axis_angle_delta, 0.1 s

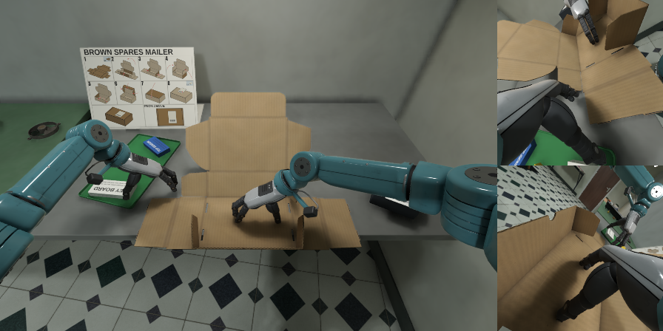R 508 -26 816, 1 2 -100, 5 100 2, 94, tips 15 -8 124, 21 102 126, 6 101 125. L 582 279 839, -7 14 -99, -39 91 16, 96, tips 15 17 120, 21 -111 121, 4 -112 123. Base. Head 0 45. Camera 143 0 1379, 71 0 -70, 0 -100 0

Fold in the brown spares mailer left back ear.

right position: -0.1 -0.4 -1.3; rotation: -0.90 0.44 0.02 1.4; gripper: 9.6; thumb: 0.0 -0.2 -0.1; index: 0.0 0.1 0.0; middle: -0.1 0.2 0.1
left position: 4.3 -0.7 -0.2; rotation: 0.00 -0.06 1.00 8.5; thumb: 0.0 0.0 0.0; index: 0.0 0.0 0.0; middle: 0.0 -0.1 0.0
head: 0.1 0.0
